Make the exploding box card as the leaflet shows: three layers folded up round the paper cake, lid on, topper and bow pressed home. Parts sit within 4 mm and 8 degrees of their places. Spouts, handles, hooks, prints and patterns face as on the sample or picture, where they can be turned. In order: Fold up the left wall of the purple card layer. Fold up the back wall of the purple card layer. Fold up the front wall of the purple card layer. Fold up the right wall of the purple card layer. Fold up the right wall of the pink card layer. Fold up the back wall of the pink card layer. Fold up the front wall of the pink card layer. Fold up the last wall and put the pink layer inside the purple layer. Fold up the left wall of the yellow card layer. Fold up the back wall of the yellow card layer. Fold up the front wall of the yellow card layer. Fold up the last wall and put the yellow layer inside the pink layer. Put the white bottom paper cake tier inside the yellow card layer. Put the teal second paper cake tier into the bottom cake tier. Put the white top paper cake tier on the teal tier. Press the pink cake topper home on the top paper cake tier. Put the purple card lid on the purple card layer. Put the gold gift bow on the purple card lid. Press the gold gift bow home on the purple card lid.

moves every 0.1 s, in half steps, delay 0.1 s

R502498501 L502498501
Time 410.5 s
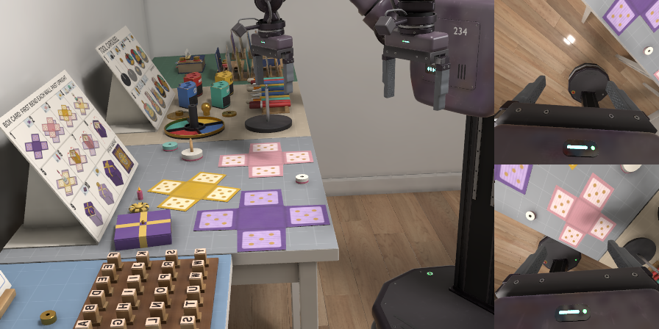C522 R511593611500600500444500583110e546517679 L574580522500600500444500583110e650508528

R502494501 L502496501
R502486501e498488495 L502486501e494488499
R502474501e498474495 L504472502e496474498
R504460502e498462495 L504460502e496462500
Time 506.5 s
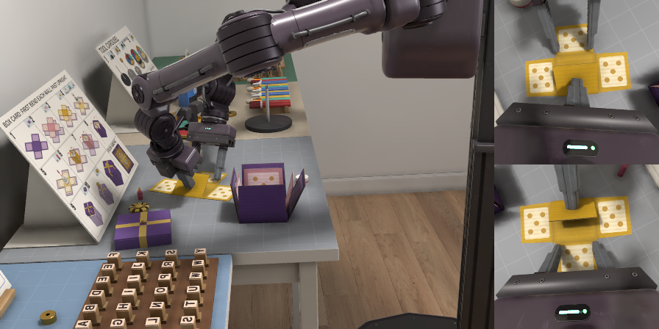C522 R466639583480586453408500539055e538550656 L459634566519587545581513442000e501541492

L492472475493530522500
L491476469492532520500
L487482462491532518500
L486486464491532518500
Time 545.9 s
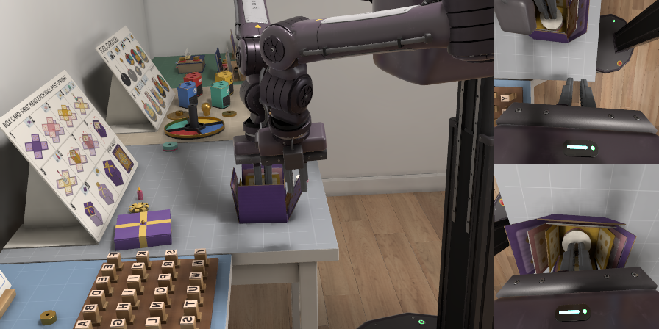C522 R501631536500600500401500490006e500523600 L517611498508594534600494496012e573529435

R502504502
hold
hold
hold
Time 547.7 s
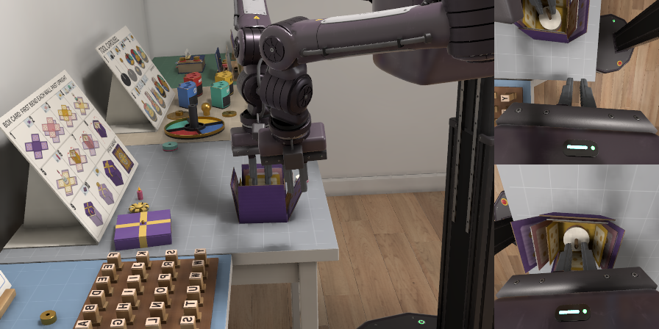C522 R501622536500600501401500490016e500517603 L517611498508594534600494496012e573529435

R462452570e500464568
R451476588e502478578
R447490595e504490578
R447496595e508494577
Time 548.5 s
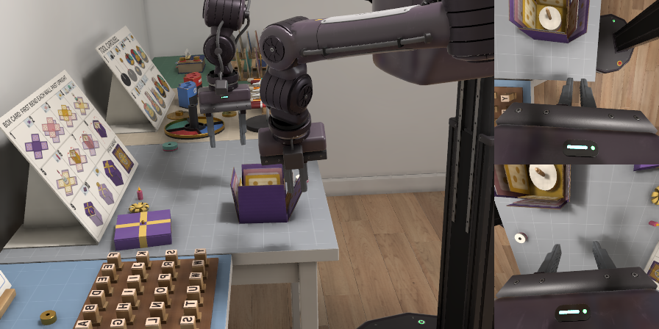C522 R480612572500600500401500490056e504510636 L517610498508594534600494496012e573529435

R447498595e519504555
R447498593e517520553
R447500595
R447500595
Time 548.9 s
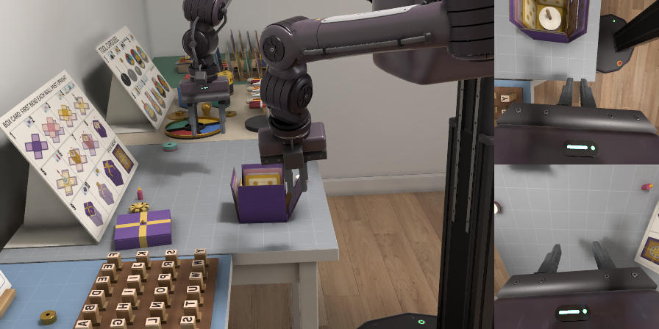C522 R468612593500600500401500490056e509513649 L517611498508594534600494496012e573529435

R447496593
R449496593e511514525
R449498593e507518518
R449500595e502514508
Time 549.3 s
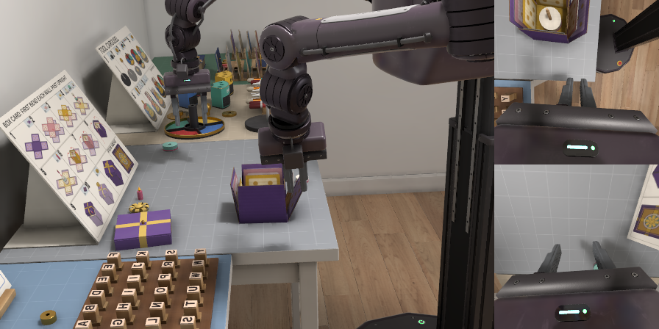C522 R456612614500600500401500490056e512515655 L517610498508594534600494496012e573529435

R447500593e496510498
R447504593e490518491
R449514587e485524483
R462540570e481542481
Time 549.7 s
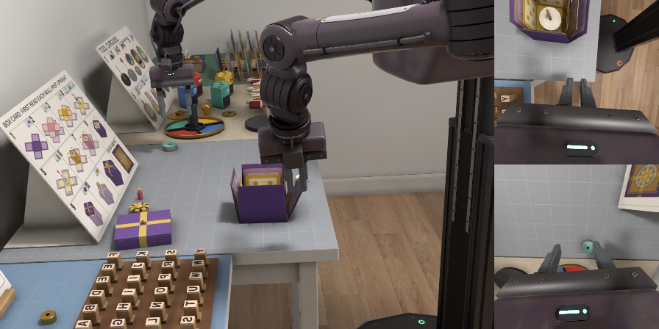C522 R444613635500600500401500490056e511519655 L517611498508594534600494496012e573529435

R473564547e477554477
R489564523
R498546506
R502522498
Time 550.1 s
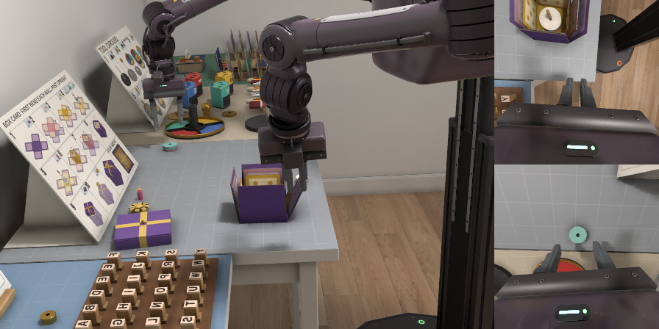C522 R439626644500600500401501490056e508528652 L517610498508594534600494496012e573528435

hold
hold
hold
hold
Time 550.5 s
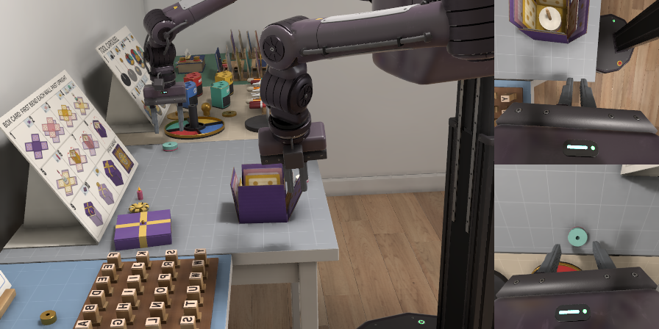C522 R439628643500600501401500490056e508528651 L517610498508594534600494496012e573528435

hold
R504498498
R504498496
hold
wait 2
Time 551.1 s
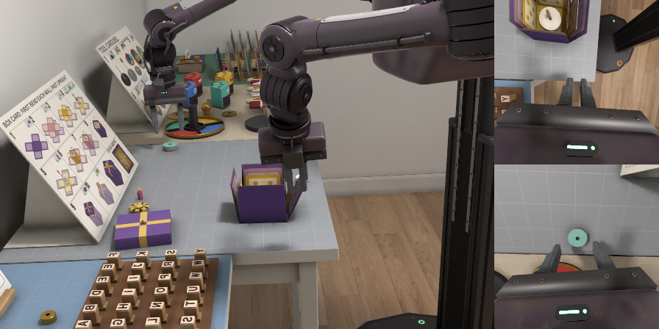C522 R439628643500600501401500490056e508528651 L517610498508594534600494496012e573528435

R502512498
R502528496
R502540496
R502546498
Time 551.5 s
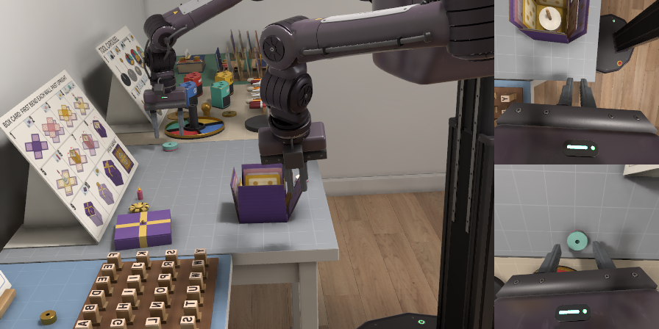C522 R438633643500600501401500490056e507531650 L517610498508594534600494496012e573528435

R502538498
R502522500
R502508500
hold
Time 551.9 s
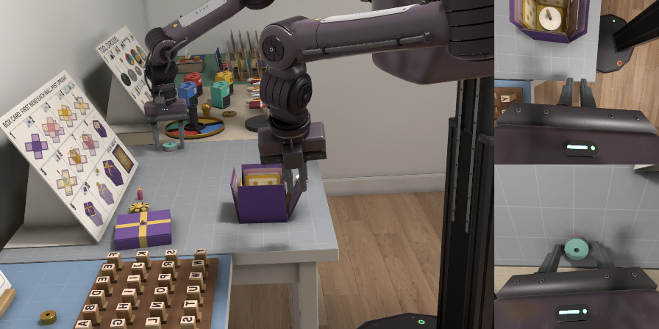C522 R438640643500600501401500490056e506535647 L517610498508594534600494496012e573528435

hold
R504496498500500500483
hold
hold
hold
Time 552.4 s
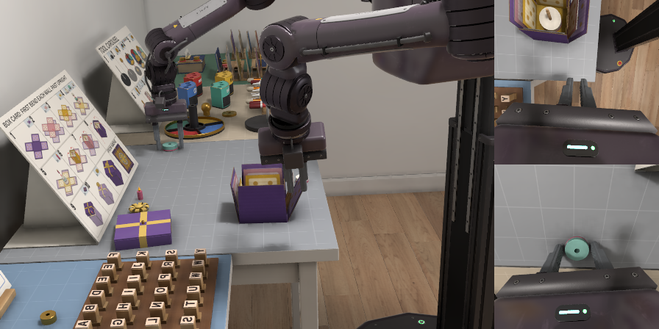C522 R438639642500600501401500490041e506535648 L517610498508594534600494496012e573528435

hold
hold
R502486500
R502470500
R504444498
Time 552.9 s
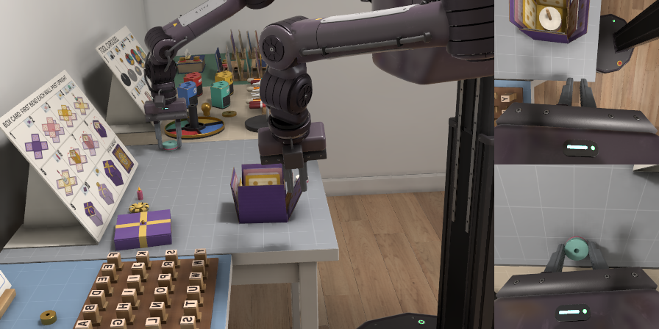C522 R438637642500600501401500490041e506533648 L517611498508594534600494496012e573528435

R506422498
R511408491
R517408475
R533432446e511462513
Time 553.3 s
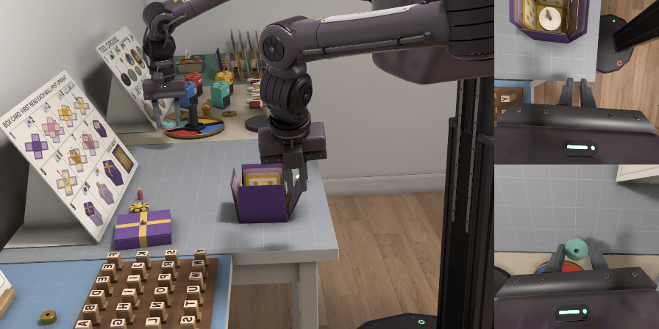C522 R440618640500600500401500490041e509524654 L517610498508594534600494496012e573528435

R548460422e509476511
R555482411e506490506
R555494407e498496496
R557500407e493498488
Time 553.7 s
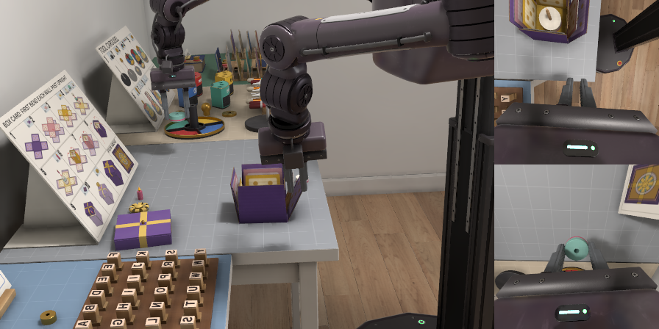C522 R451613621500600501401500490041e511520657 L517611498508594534600493496012e573529435

R557502407e489500483
R557502407e485498477
R557500407
R557500407
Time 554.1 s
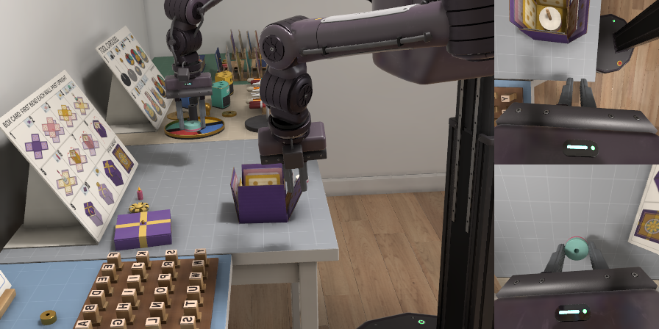C522 R463614601500600501401500490041e509520653 L517610498508594534600494496012e573528435

R557500407
R557502407e475486445
R555500407e475482437
R555500407e476494433
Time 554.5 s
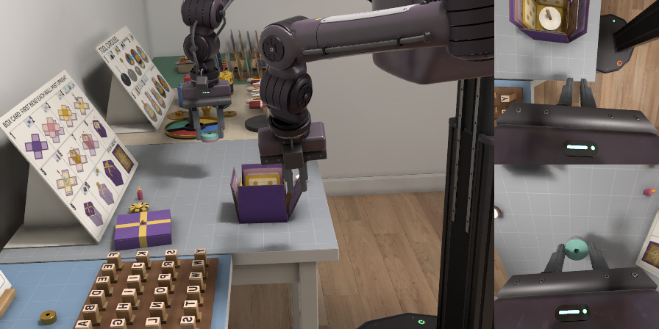C522 R475614580500600501401500490041e504518642 L517611498508594534600494496012e573529435

R557502409e478504433
R557500409e480506429
R557500409e484496419
R555500409e491484411
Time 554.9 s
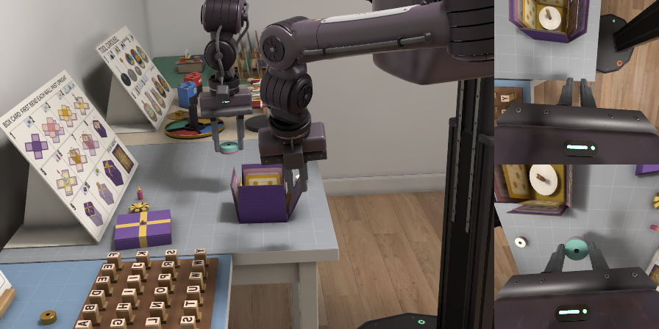C522 R487615559500600501401500490041e500518626 L517611498508594534600494496012e573529435

R555500409e495492410
R555500409
R553500415
R541500436
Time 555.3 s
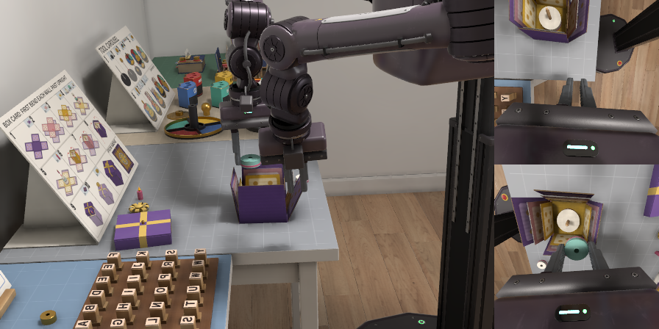C522 R498615539500600501401500490041e499518607 L517611498508594534600494496012e573529435

R526500459
R513500483
hold
hold
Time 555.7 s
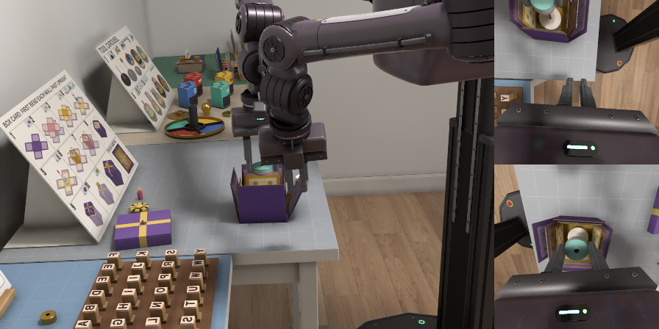C522 R502615533500600501401500490041e500519601 L517611498508594534600494496012e573529435

hold
hold
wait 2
R500500506
hold
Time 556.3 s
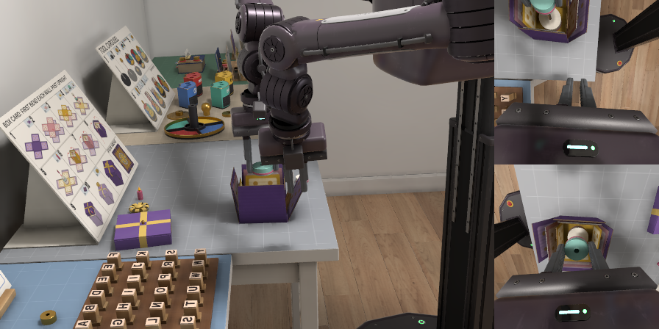C522 R502615533500600501401500490041e500519602 L517611498508594534600494496012e573529435

hold
R502498502
hold
R502502504
R499510510
R499522516
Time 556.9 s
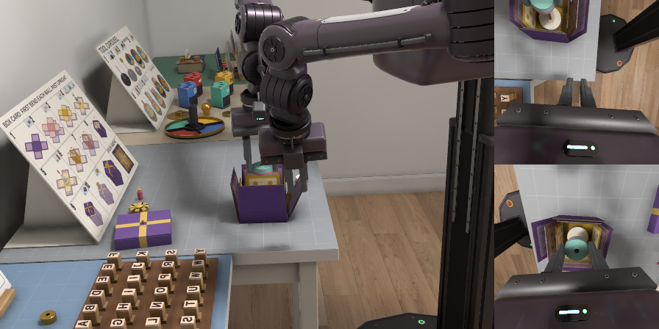C522 R502616534500600501401500490041e500519602 L517611498508594534600494496012e573529435

R497534516
R499534512
R500524506
R502512504
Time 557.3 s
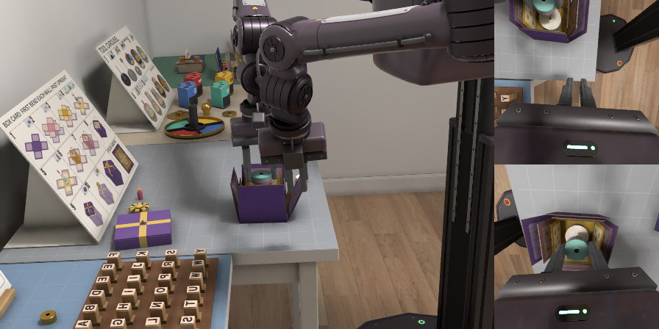C522 R501622536500600501401500490041e499523603 L517611498508594534600494496012e573529435

hold
hold
hold
R500502502
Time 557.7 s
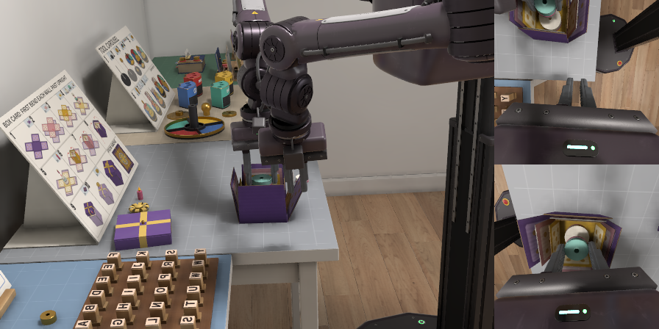C522 R501624536500600501401500490041e499523603 L517611498508594534600494496012e573529435

R500506502
R502514502
R502520502e500508492
R500528502e501512490
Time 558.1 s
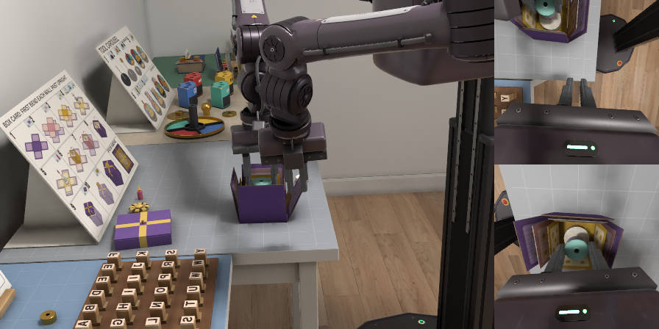C522 R501627536500600501401500490041e499525602 L517611498508594534600494496012e573529435

R500534502e501520490
R502530502e500520492
R502522504500500500507e500514494
hold
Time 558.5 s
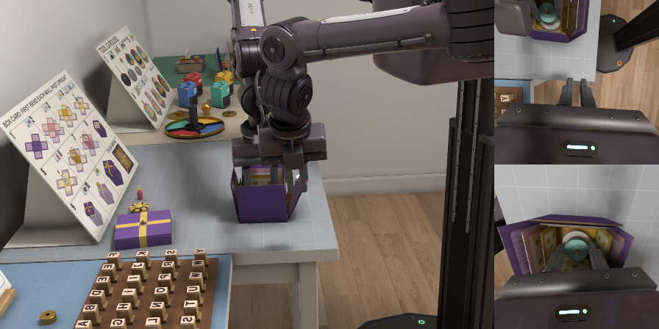C522 R501633536500600501401500490041e499528601 L517611498508594534600494496012e573529435

R502502502
hold
hold
hold
R502484502
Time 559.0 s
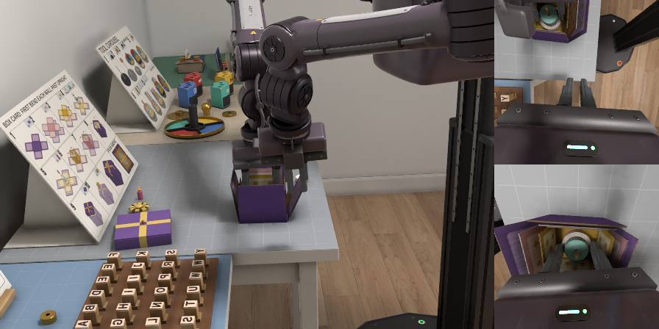C522 R501634536500600501401500490048e499528601 L517611498508594534600494496012e573529435

R502466502
R502442502500500502497
R506424506
R517424523
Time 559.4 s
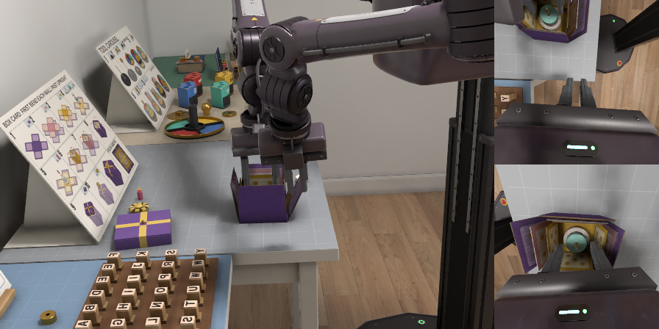C522 R501622537499600501401499490048e499522603 L517611498508594534600494496012e573529435

R530436546e502454544
R542460568e505448554
R554484583e505466564
R559496589e504486570
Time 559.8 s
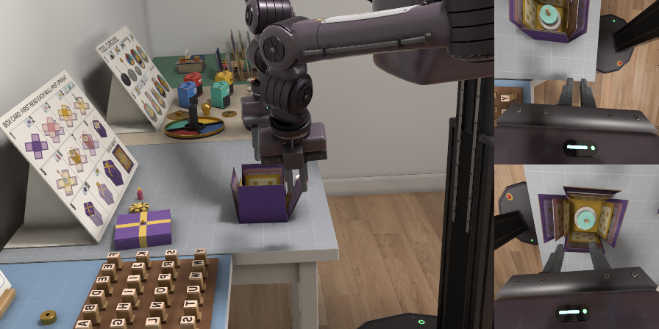C522 R510613550499600501401499490045e500513616 L517611498508594534600494496012e573529435

R557500589
R557506587
R556518585500500498500
R543544564
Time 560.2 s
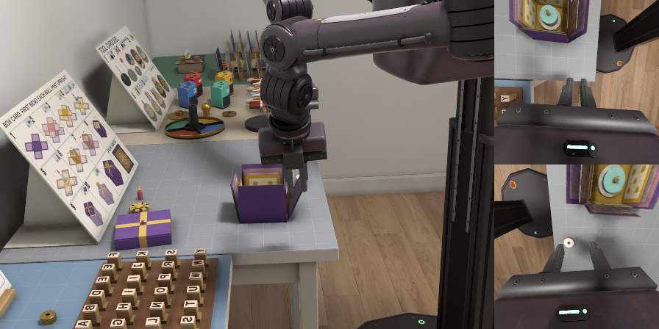C522 R522615569499600500401499490045e502514632 L517611498508594534600494496012e573529435

R528568542
R513564521
R504544506
R502522502
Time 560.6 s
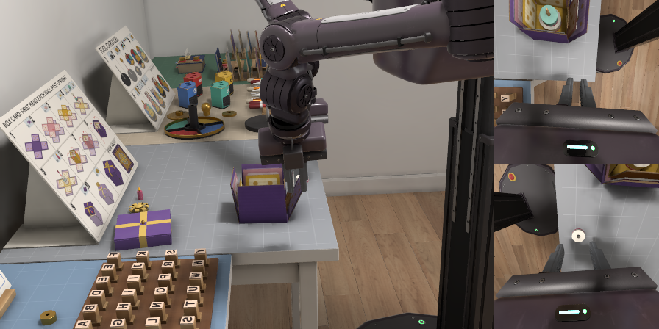C522 R525627574500600501401500490045e501522633 L517611498508594534600493496012e573529435

hold
hold
hold
R496512498
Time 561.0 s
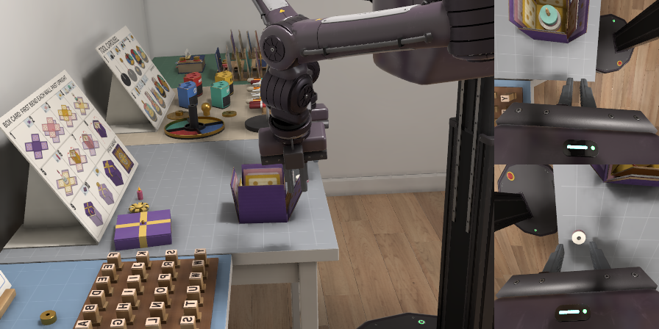C522 R526628574500600501401500490045e501523633 L517610498508594534600494496012e573529435

R494526496
R496538498
R498544498
R500536500
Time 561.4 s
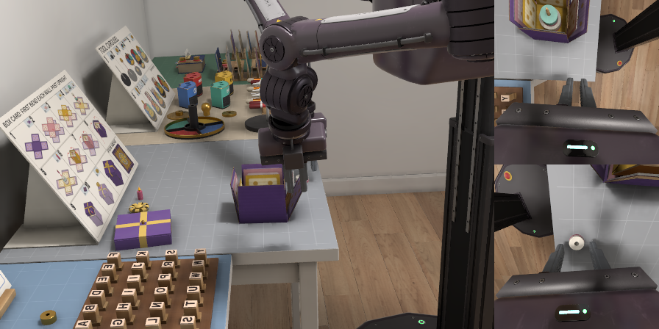C522 R524636573500600501401500490045e500528631 L517611498508594534600494496012e573529435

R502522502
R502510502
hold
hold
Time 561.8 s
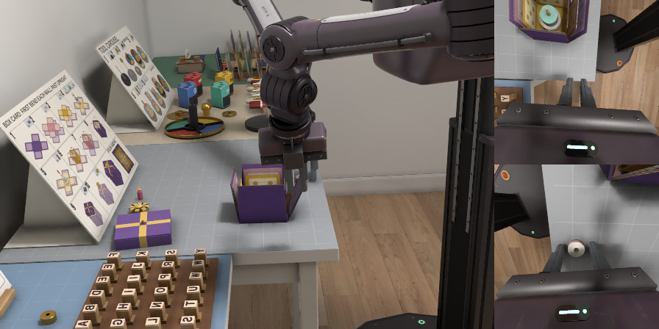C522 R524640574500600501401500490045e500531631 L517611498508594534600494496012e573529435

R502500502500500500482
hold
hold
hold
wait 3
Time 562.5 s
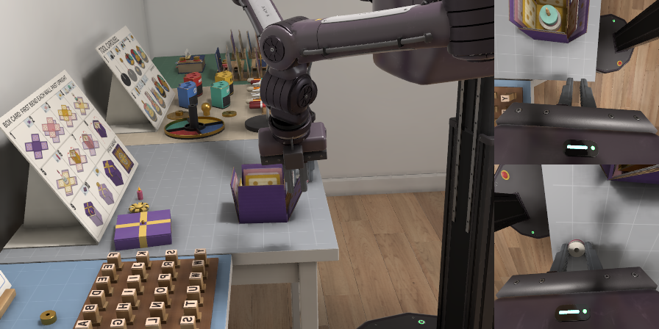C522 R524640574500600501401500490029e500531631 L517611498508594534600494496012e573529435

hold
R502488500
R502476500
R502456502
R500436500
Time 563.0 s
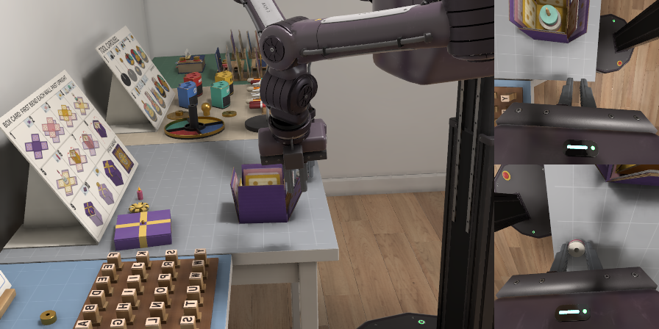C522 R524634573500600501401500490029e500528632 L517611498508594534600494496012e573529435

R500420498
R496414492e507444510
R482428469e503452486
R467448442e496468458
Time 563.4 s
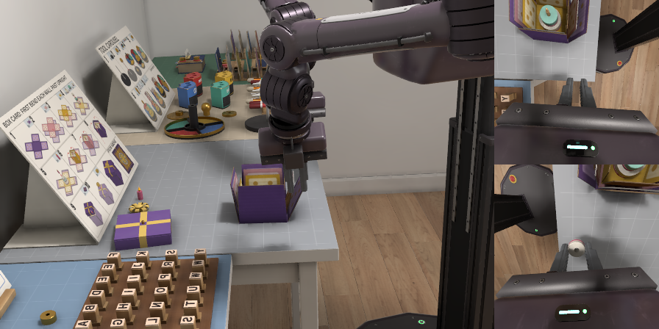C522 R522617570500600500401500490029e501517633 L517610498508594534600494496012e573528435

R458472426e491486441
R452490419e492494429
R452500417
R452502419
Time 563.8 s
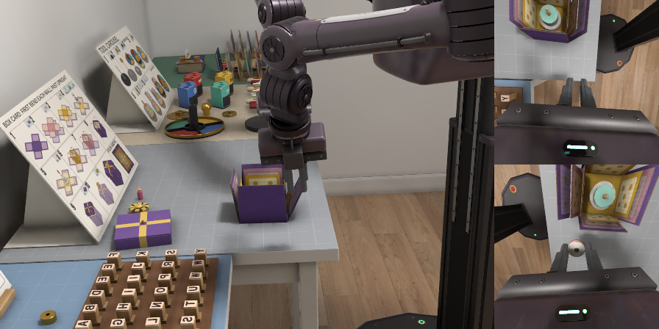C522 R512614553500600501401500490029e500515618 L517611498508594534600494496012e573529435

R454502421
R458502428
R469502446
R480500465
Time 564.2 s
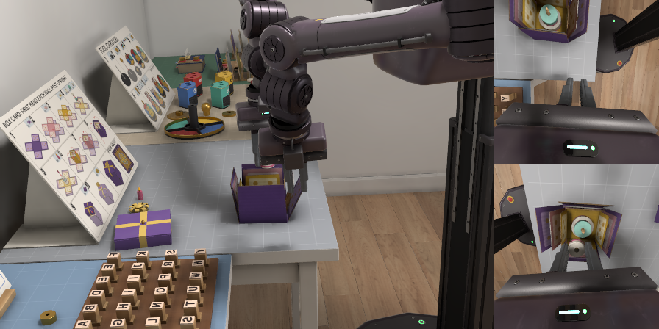C522 R503615537500600501401500490029e500517604 L517611498508594534600494496012e573529435

R491498485
R498498498
hold
hold
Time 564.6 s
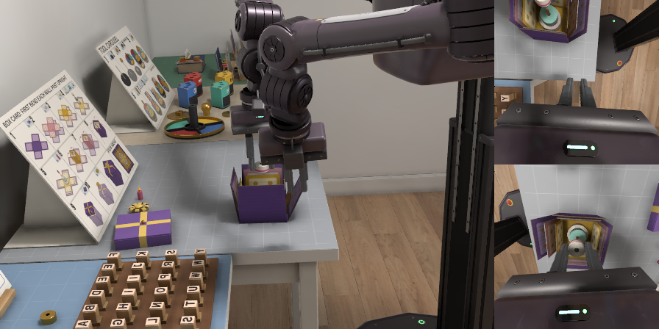C522 R501615535500600501401500490029e500517603 L517610498508594534600494496012e573529435

R500510506
R499520510
R499532512
R499538512
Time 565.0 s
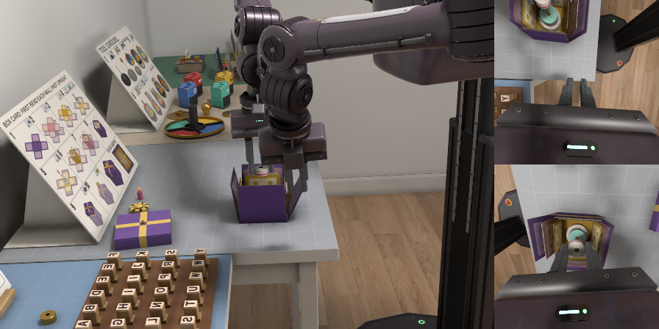C522 R501619536500600501401500490029e500519603 L517611498508594534600494496012e573529435

R500532508
R502518504e500506494
R502508502
hold
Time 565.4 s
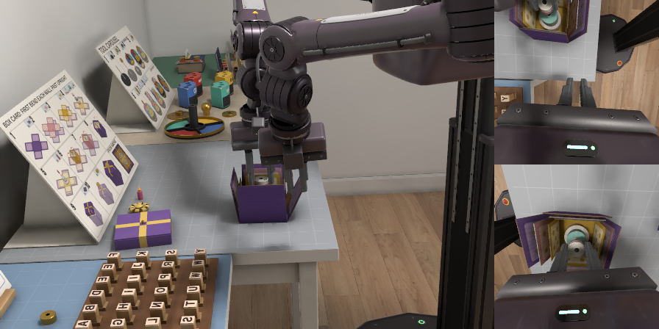C522 R501624537500600501401500490029e499521602 L517611498508594534600494496012e573529435

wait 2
R500500502
R500504502
R502514502
R502522502
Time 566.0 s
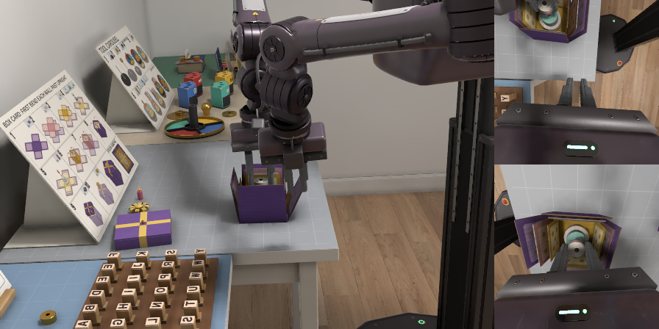C522 R501625537500600501401500490029e499522602 L517611498508594534600494496012e573529435

R502522502
R502518502500500500507
R502510502
hold
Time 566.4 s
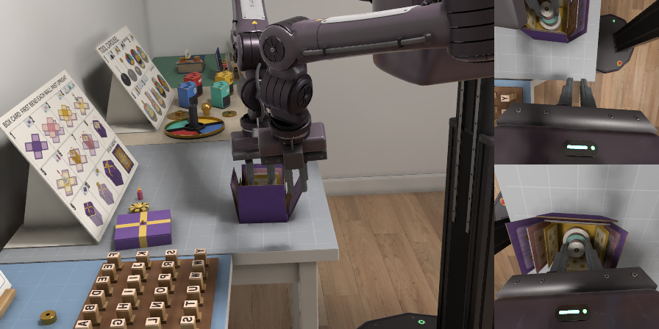C522 R501630537500600501401500490029e499525601 L517611498508594534600494496012e573529435

hold
hold
hold
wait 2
R502484502
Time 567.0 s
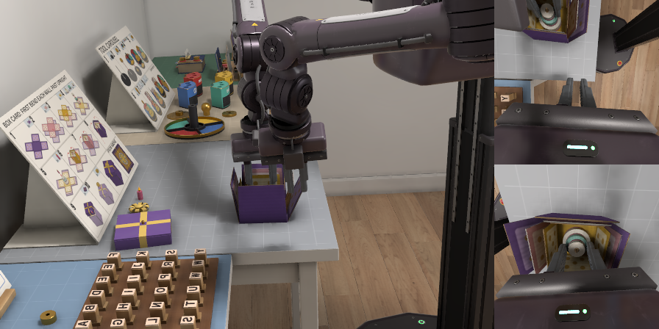C522 R501630536500600501401500490036e499525601 L517611498508594534600494496012e573529435

R502464502500500500494
R500438506
R497422516e503452524
R483436547
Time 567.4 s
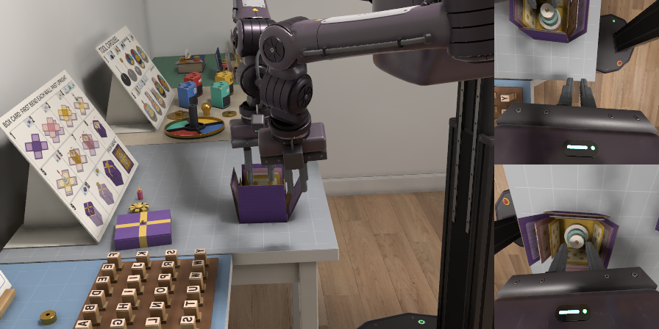C522 R500618538500600501401500490030e500518605 L517611498508594534600494496012e573529435

R468462580
R461484598
R459494600
R461498600e512494583
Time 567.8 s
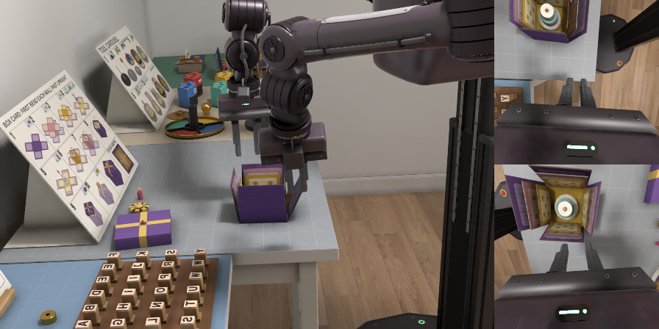C522 R492613557500600500401500490030e500514624 L517611498508594534600494496012e573529435

R461498600e518490581
R461498598e522494577
R461500598e524500571
R459498598e527500566
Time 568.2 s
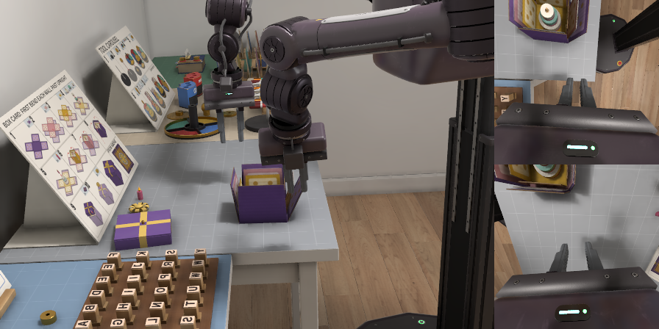C522 R483612578500600501401500490030e505513642 L517611498508594534600494496012e573529435

R459498600e531500566
R461498600e531504560
R461500598e529504552
R461498598e528504544
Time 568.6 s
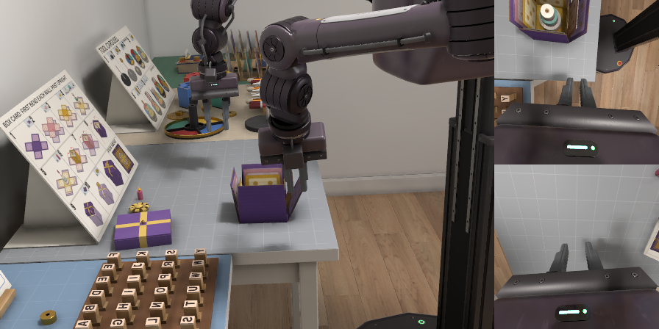C522 R474612600500600500401500490030e512513656 L517610498508594534600494496012e573528435

R461498598e526506537
R459498598e524508533
R459498598e519510525
R461498596e517516523
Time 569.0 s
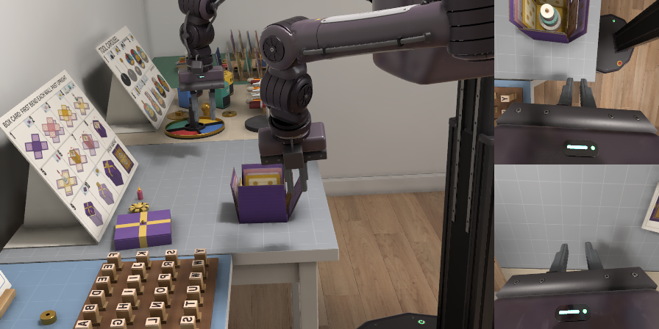C522 R464612622500600500401500490030e519515664 L517611498508594534600494496012e573529435

R461500596
R461504598
R463514592
R472542573e488532495
